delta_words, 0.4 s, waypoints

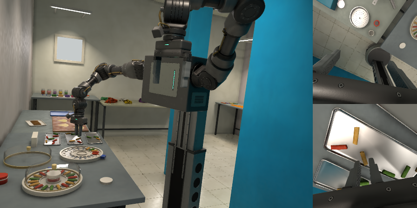R -492 465 1618, 0 100 0, -91 0 42, 19. L 41 23 740, 0 100 0, -66 0 75, 110. Base. Camera 509, 1 13 99, 100 -9 0

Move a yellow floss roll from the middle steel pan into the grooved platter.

R down 27 near 4 tipaway 0 L right 0 B500500500
